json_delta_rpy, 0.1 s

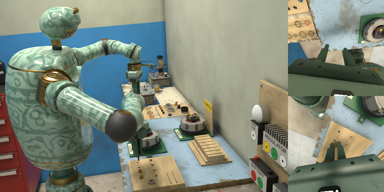R 332 -184 920, 1 0 -100, 79 61 0, 11. L 388 221 1045, 0 0 -100, -34 -94 0, 45. Base. Camera 242 -1300 1519, 11 94 -31, 99 -14 -7

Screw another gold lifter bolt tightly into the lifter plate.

{"right": {"position": {"x": 2.4, "y": 12.8, "z": 8.2}, "rotation": {"roll": -0.2, "pitch": 0.2, "yaw": 11.5}, "grip": 0.00}}
